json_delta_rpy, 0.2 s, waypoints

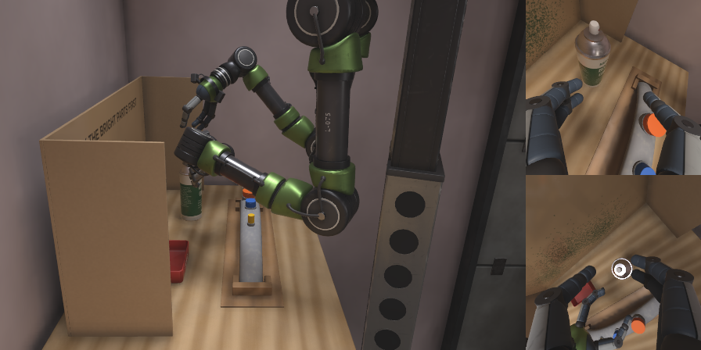R 507 -78 294, 47 15 -87, -18 -95 -26, 49, tips 0 -34 145, 12 33 146, -12 33 147. L 408 -8 171, 39 -62 -68, -74 -65 17, 86, tips 0 52 145, 12 -51 147, -12 -51 147. Base. Camera -62 1057 609, 27 -90 -35, -95 -30 4

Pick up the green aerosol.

{"right": {"position": {"x": 0.2, "y": -0.2, "z": -0.1}, "thumb": {"thumb_x": 0.0, "thumb_y": 0.0, "thumb_z": -0.1}, "index": {"index_x": 0.0, "index_y": 0.2, "index_z": 0.0}, "middle": {"middle_x": 0.0, "middle_y": 0.2, "middle_z": 0.0}}, "left": {"position": {"x": 16.3, "y": 16.6, "z": -13.0}, "rotation": {"roll": -11.8, "pitch": -13.5, "yaw": -0.6}, "thumb": {"thumb_x": 0.0, "thumb_y": -0.3, "thumb_z": -0.1}, "index": {"index_x": 0.0, "index_y": -0.4, "index_z": 0.0}, "middle": {"middle_x": 0.0, "middle_y": -0.4, "middle_z": 0.0}}, "base": {"forward": 0.2, "left": -0.1, "turn_left": 0.0}}
